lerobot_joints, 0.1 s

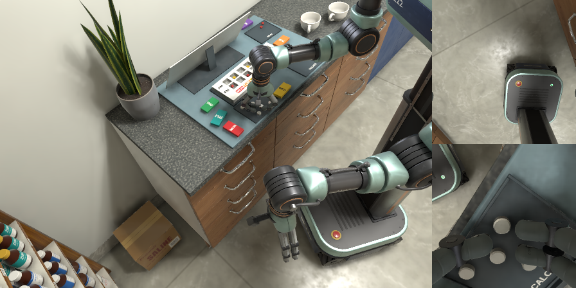R joints -2 -3 99 -4 -94 21, 419 -227 34, 5 -2 -100, 93 -37 6, 18, tips 0 -18 129, 12 17 130, -12 17 131. L joints 21 1 87 1 -108 90, 522 242 124, 0 0 -100, 0 -100 0, 126, tips 0 75 145, 12 -74 147, -12 -74 147. Torso joints 932. Base. Camera 651 485 918, -4 -57 -82, -96 25 -13
{"right_j1.pos": -2.3, "right_j2.pos": -2.7, "right_j3.pos": 99.3, "right_j4.pos": -3.6, "right_j5.pos": -93.8, "right_j6.pos": 21.2, "right_grip.pos": 14, "right_thumb_x.pos": 0.0, "right_thumb_y.pos": -17.9, "right_thumb_z.pos": 129.4, "right_index_x.pos": 11.5, "right_index_y.pos": 16.9, "right_index_z.pos": 130.3, "right_middle_x.pos": -11.5, "right_middle_y.pos": 16.6, "right_middle_z.pos": 130.6, "left_j1.pos": 20.5, "left_j2.pos": 0.7, "left_j3.pos": 87.3, "left_j4.pos": 0.6, "left_j5.pos": -107.8, "left_j6.pos": 89.9, "left_grip.pos": 100, "left_thumb_x.pos": 0.0, "left_thumb_y.pos": 75.1, "left_thumb_z.pos": 145.4, "left_index_x.pos": 11.5, "left_index_y.pos": -74.1, "left_index_z.pos": 146.5, "left_middle_x.pos": -11.5, "left_middle_y.pos": -74.1, "left_middle_z.pos": 146.5, "t1.pos": 932.3, "forward.pos": 0.0, "left.pos": 0.0, "turn_left.pos": 0.0}

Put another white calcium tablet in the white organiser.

{"right_j1.pos": -2.4, "right_j2.pos": -2.5, "right_j3.pos": 97.2, "right_j4.pos": -3.4, "right_j5.pos": -91.6, "right_j6.pos": 21.4, "right_grip.pos": 14, "right_thumb_x.pos": 0.0, "right_thumb_y.pos": -18.0, "right_thumb_z.pos": 129.5, "right_index_x.pos": 11.5, "right_index_y.pos": 17.7, "right_index_z.pos": 130.6, "right_middle_x.pos": -11.5, "right_middle_y.pos": 16.3, "right_middle_z.pos": 130.7, "left_j1.pos": 20.5, "left_j2.pos": 0.7, "left_j3.pos": 87.2, "left_j4.pos": 0.6, "left_j5.pos": -107.7, "left_j6.pos": 89.9, "left_grip.pos": 100, "left_thumb_x.pos": 0.0, "left_thumb_y.pos": 75.2, "left_thumb_z.pos": 145.4, "left_index_x.pos": 11.5, "left_index_y.pos": -74.1, "left_index_z.pos": 146.5, "left_middle_x.pos": -11.5, "left_middle_y.pos": -74.1, "left_middle_z.pos": 146.5, "t1.pos": 932.3, "forward.pos": 0.0, "left.pos": 0.0, "turn_left.pos": 0.0}
